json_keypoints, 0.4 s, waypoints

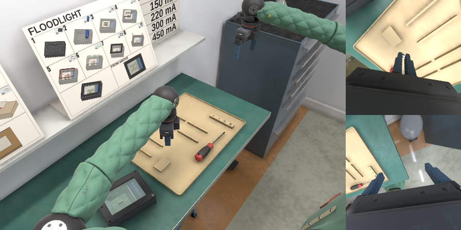R 759 -410 235, 0 0 -100, 0 -100 0, 110. L 684 123 95, 0 -1 -100, 74 -67 1, 8. Camera 150 557 863, 56 -48 -68, -67 -75 -2
{"right": {"points": [758.8, -410.5, 355.1, 758.7, -345.5, 235.1, 758.7, -475.5, 235.0]}, "left": {"points": [683.4, 124.1, 215.1, 693.9, 113.8, 95.2, 673.2, 132.5, 95.1]}}

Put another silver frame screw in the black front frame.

{"right": {"points": [758.8, -410.2, 355.0, 758.7, -345.3, 234.9, 758.6, -475.3, 235.1]}, "left": {"points": [683.7, 230.9, 212.4, 697.1, 230.1, 92.5, 670.7, 232.0, 92.4]}}
